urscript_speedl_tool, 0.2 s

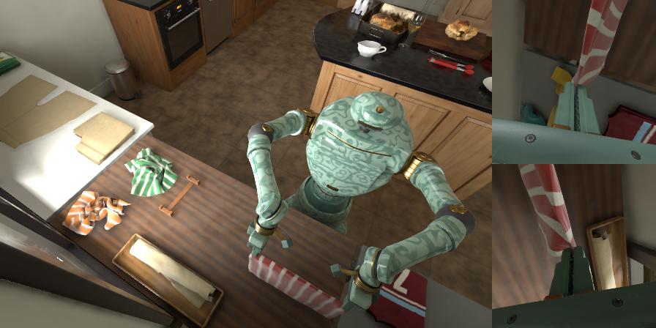R 48 866 258, -18 93 -32, -47 -37 -80, 2. L 317 866 103, -17 93 -32, 48 37 80, 3. Base. Camera 1920, 1 81 58, 100 -2 0

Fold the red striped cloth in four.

speedl(in_tool([0.000, -0.071, 0.014, -0.04, 0.00, 0.00]), a=5) # right
rq_move(242) # right
speedl(in_tool([0.002, 0.073, 0.019, 0.00, 0.00, 0.00]), a=5) # left
rq_move(242) # left
set_base([0.000, 0.000, 0.00])
